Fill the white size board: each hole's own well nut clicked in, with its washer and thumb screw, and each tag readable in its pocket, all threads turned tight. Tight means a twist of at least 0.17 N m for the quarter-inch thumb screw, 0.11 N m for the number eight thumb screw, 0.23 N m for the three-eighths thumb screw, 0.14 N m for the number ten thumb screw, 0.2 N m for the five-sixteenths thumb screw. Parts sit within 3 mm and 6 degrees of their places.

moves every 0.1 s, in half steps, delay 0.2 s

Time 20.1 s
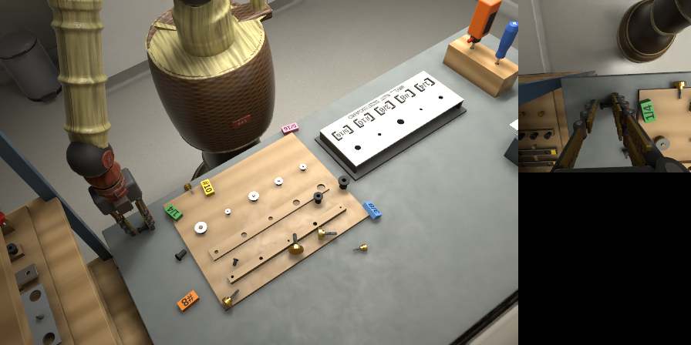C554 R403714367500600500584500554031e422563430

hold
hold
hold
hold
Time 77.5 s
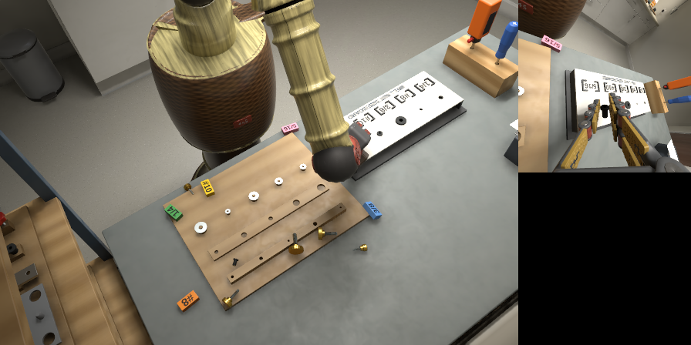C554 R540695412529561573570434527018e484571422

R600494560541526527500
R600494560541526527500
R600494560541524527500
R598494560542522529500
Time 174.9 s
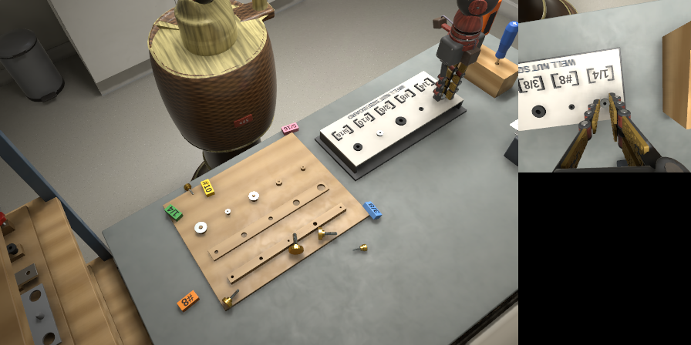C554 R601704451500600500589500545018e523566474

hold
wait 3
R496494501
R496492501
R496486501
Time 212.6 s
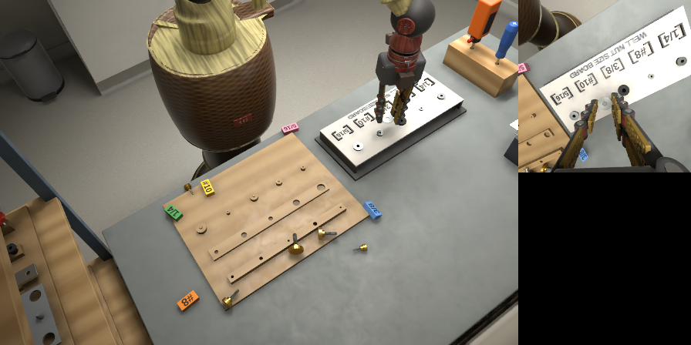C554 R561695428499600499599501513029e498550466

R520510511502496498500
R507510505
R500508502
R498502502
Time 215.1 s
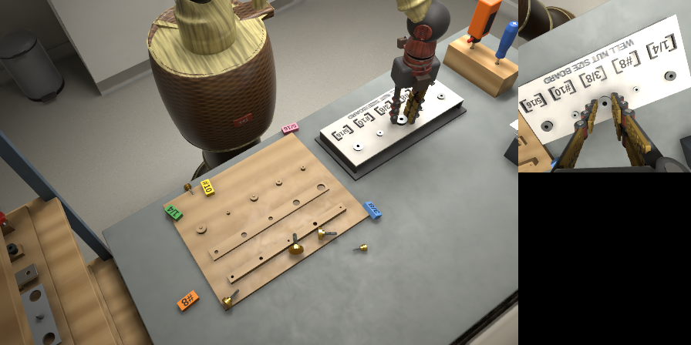C554 R570703432500600500598500520029e506556465

hold
R498496500500500500508
hold
hold
hold
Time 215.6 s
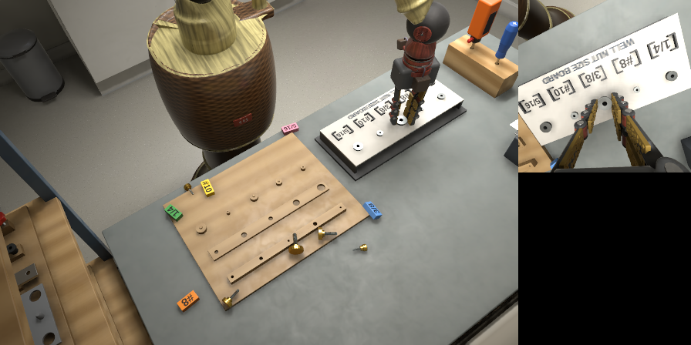C554 R570703432500600500598500520029e507557465

hold
hold
hold
hold
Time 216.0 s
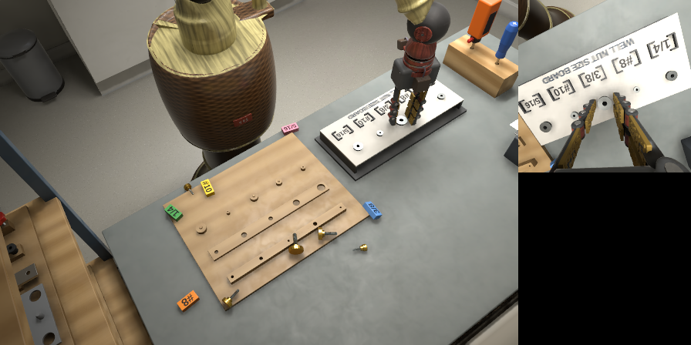C554 R570703432500600500598500520037e507557465

R496494503
R496490503
R496486501
R496484499500498500503
R493484495500496500500
R488482488500492498500
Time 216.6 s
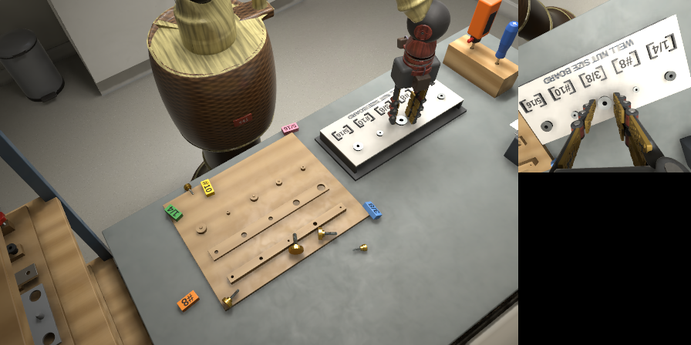C554 R570702432500600500598500520037e506556465

R475480474502486498500
R462480458501480496500
R451484441503472495500
R441488429503466493500
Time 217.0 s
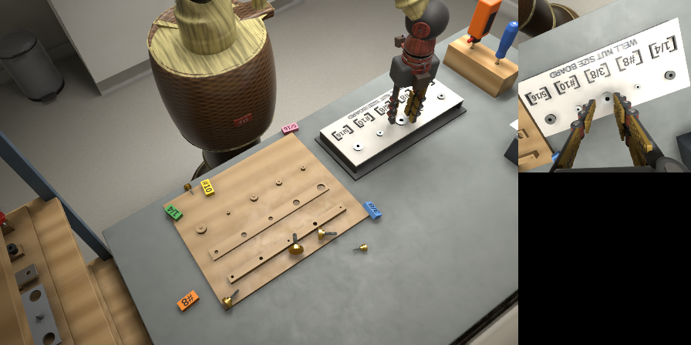C554 R568699429501600500597499526039e503554465

R433492418505460493500
R428492413505456493500
R426496409505454493500
R426498409505454493500
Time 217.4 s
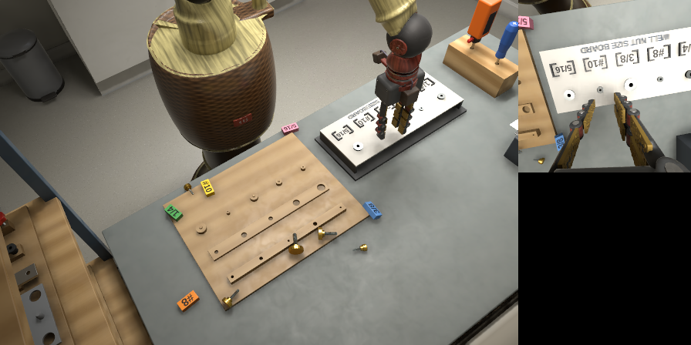C554 R558697415505600504588494547040e496552458

R426500409507454495500
R426500409507454495500
R426500409507454495500
R424500410505454495500
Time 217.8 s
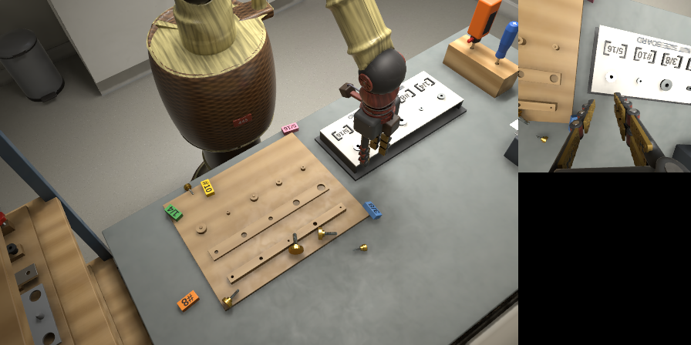C554 R543697397507599511569487572040e489555446

R424500410506454497500
R426502409508454499500
R428504411508456499500
R431510417508458499500
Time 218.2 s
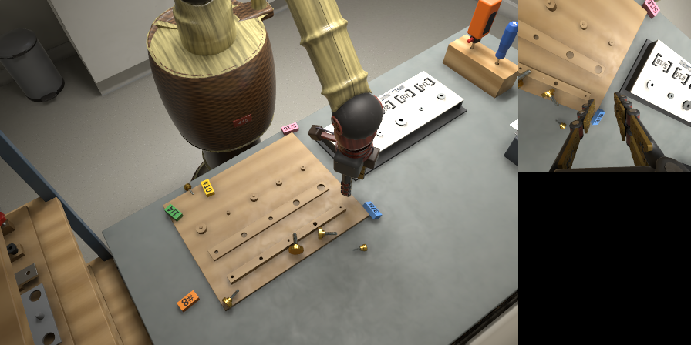C554 R528698378506598518542481589040e483561433

R439512427506462499500
R449516442504468501500
R462516458502478502500
R473516472500486500500
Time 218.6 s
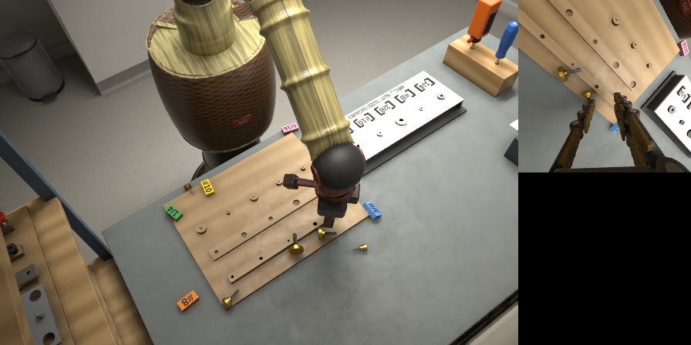C554 R515700360501597526514474596040e479570420

R485512486500492500500
R495506495
R500502500
R500498502498500500500
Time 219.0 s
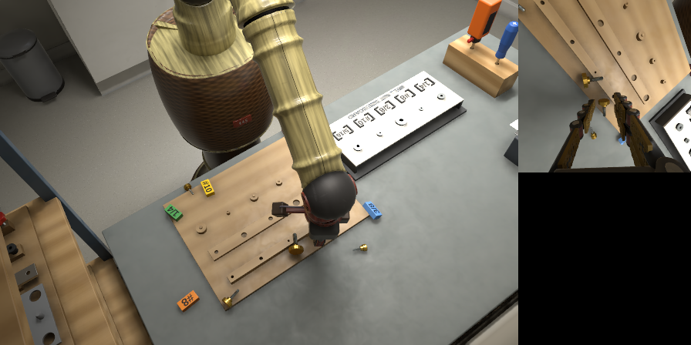C554 R509704353498596528503472596040e478576414

hold
R498496502
hold
hold
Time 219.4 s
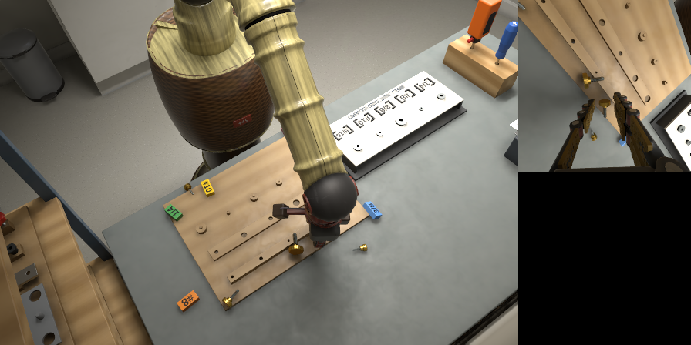C554 R510705353497596527503473596040e478577414

R498502502
R499506504
R499512508500502500500
R499514508
R499518508500502500500
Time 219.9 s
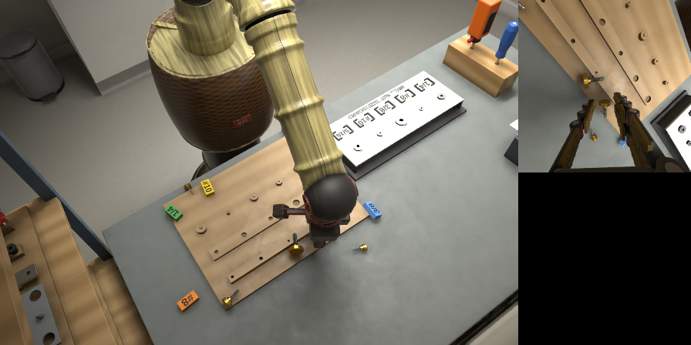C554 R510705353497596527503473596040e478577414

R499516508
R497514507500502500500
R497508505
hold
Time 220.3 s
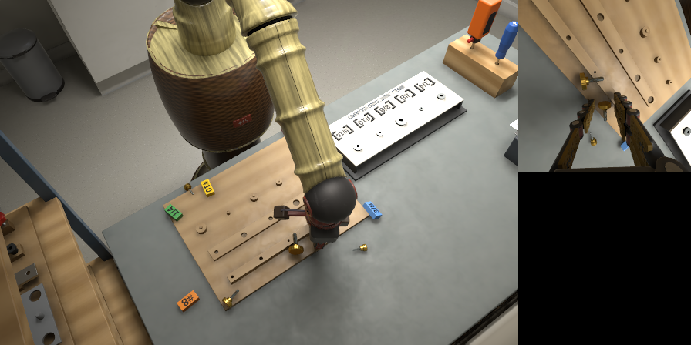C554 R510709354497596527504473596040e479579413

R498498502
R498496502500500498460
hold
hold
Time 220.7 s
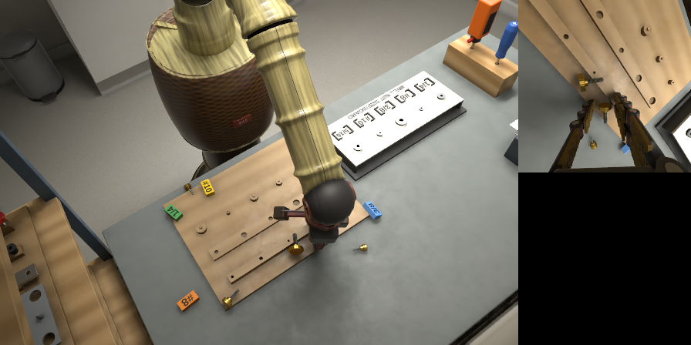C554 R510711355498596527505473596040e479579413

hold
hold
hold
R498498502
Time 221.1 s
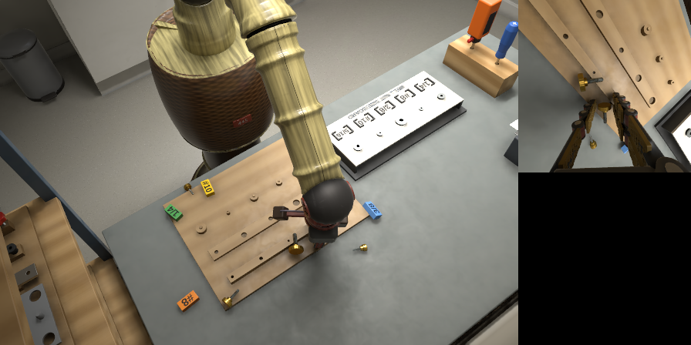C554 R510710355498596527504473596031e478579413

hold
hold
hold
hold
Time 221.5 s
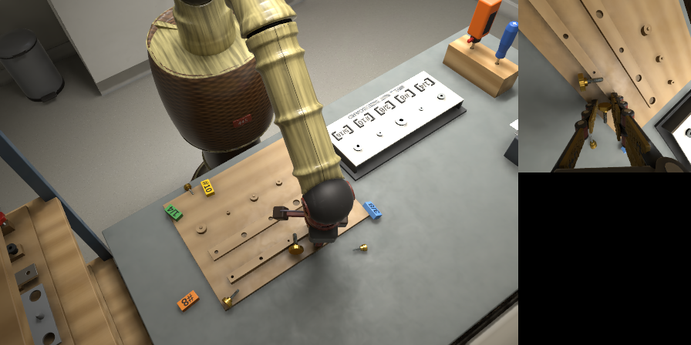C554 R510710355498596527504473596027e478579413

hold
R498494502
R498488502
R498482500
R498476500
R501474504500504500500
R504470510502508500500
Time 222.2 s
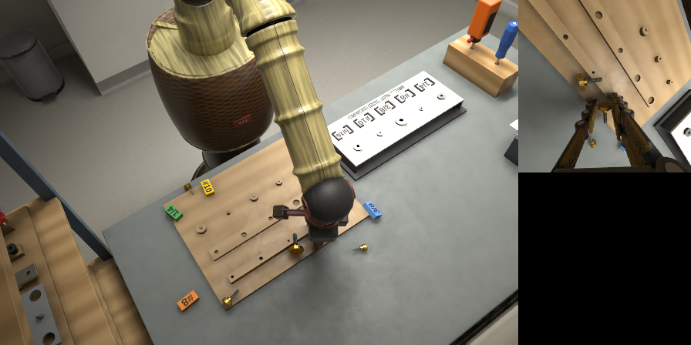C554 R510709355498596527504473596027e478578414

R507472515508516499500
R508474523511526496500
R511480531517536495500
R514482536521542494500
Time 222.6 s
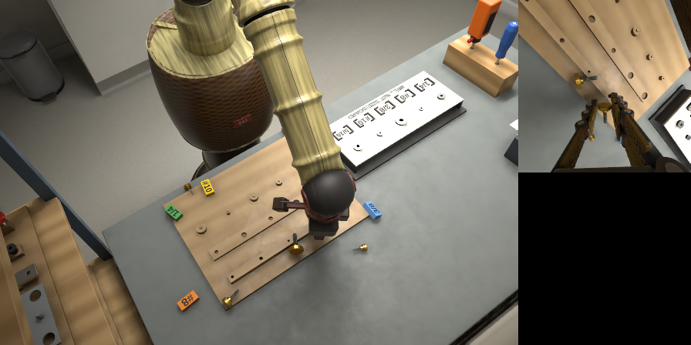C554 R511704357500596529510471595027e478575415

R519484541526548496500
R520484545528552497500
R522482547530552499500
R522482547532550499500
